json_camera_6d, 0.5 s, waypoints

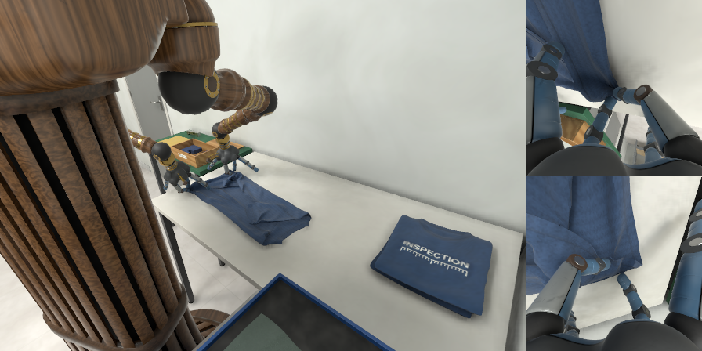R -176 -26 1515, 15 72 68, 22 -69 69, 26, tips 0 -23 179, 146 0 157, 0 22 179, -146 0 157. L -398 63 1371, 18 60 78, -11 80 -59, 0, tips 0 11 178, 116 0 177, -2 -8 180, -127 0 172. Base. Camera 694, -8 -88 -47
{"right": {"position": [-0.176, -0.026, 1.515], "rotation": [-0.964, -0.042, 0.264, 0.218, -0.694, 0.686], "gripper": 0.026, "thumb": [0.000, -0.023, 0.179], "index": [0.146, 0.000, 0.157], "middle": [0.000, 0.022, 0.179], "ring": [-0.146, 0.000, 0.157]}, "left": {"position": [-0.398, 0.063, 1.371], "rotation": [0.978, -0.024, -0.209, -0.107, 0.798, -0.593], "gripper": 0.000, "thumb": [0.000, 0.011, 0.178], "index": [0.116, 0.000, 0.177], "middle": [-0.002, -0.008, 0.180], "ring": [-0.127, 0.000, 0.172]}, "base": [0.000, 0.000, 0.000]}

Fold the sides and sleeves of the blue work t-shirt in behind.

{"right": {"position": [-0.154, -0.041, 1.539], "rotation": [-0.987, 0.011, 0.160, 0.100, -0.740, 0.666], "gripper": 0.026, "thumb": [0.000, -0.023, 0.179], "index": [0.146, 0.000, 0.157], "middle": [0.000, 0.022, 0.179], "ring": [-0.146, 0.000, 0.158]}, "left": {"position": [-0.398, 0.063, 1.371], "rotation": [0.978, -0.023, -0.209, -0.108, 0.798, -0.593], "gripper": 0.000, "thumb": [0.000, -0.011, 0.163], "index": [0.116, 0.000, 0.177], "middle": [0.000, 0.026, 0.153], "ring": [-0.129, 0.000, 0.171]}, "base": [0.000, 0.000, 0.000]}
